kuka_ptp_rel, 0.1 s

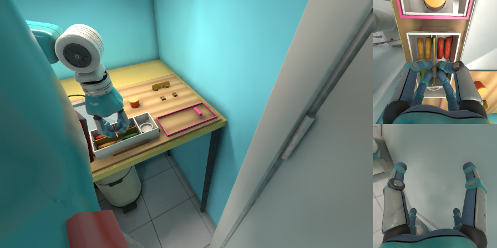R joints -28 7 8 65 110 -28 -46, 189 -365 689, 73 16 -66, 38 -91 20, 126, tips 0 -73 123, 72 0 123, 0 72 123, -72 0 123. L joints -30 57 -8 127 44 -79 -27, 177 438 914, 1 2 -100, -60 80 1, 17, tips 0 16 123, 15 0 123, 0 -15 123, -15 0 123. Torso joints 636. Base. Head 52 43. Camera 126 65 1236, 45 57 -68, 78 -62 0

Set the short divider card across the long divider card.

R: PTP_REL {A1 0.00, A2 -0.01, A3 0.04, A4 -0.04, A5 0.04, A6 -0.06, A7 -0.06}
L: PTP_REL {A1 2.44, A2 1.09, A3 0.78, A4 -2.14, A5 2.60, A6 -0.64, A7 -1.21}
L: GRIP(21.2)
